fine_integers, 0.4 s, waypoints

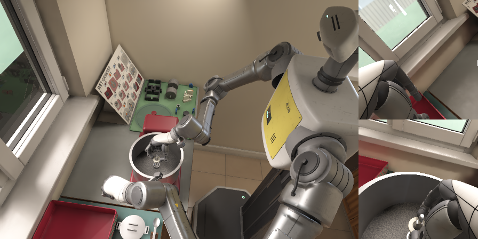R 525 8 182, 7 35 -93, 98 -20 -1, 14, tips 16 30 122, 18 71 124, 7 48 68, -11 47 60. L 632 223 272, 17 -6 -98, -93 34 -18, 14, tips 15 -29 134, 16 -72 136, 7 -47 80, -11 -43 71. Base. Camera 433 550 1101, 2 -65 -76, -99 -12 8
52510,840,18170,-22286,-18201,-4086,1365,1624,2981,12248,1833,7137,12409,698,4796,6770,-1078,4688,6021,63181,22322,27179,-17412,24828,-2248,1406,1508,-2931,13396,1621,-7231,13558,711,-4683,7982,-1076,-4342,7109,0,0,0

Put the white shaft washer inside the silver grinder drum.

52510,797,14742,-22532,-18120,-4226,0,1721,3883,11977,1883,6197,12064,698,4798,6762,-1077,4695,6023,63184,22274,27169,-17407,24828,-2237,1394,1472,-2887,13393,1609,-7148,13522,704,-4694,8004,-1075,-4349,7086,-22,-8,-1
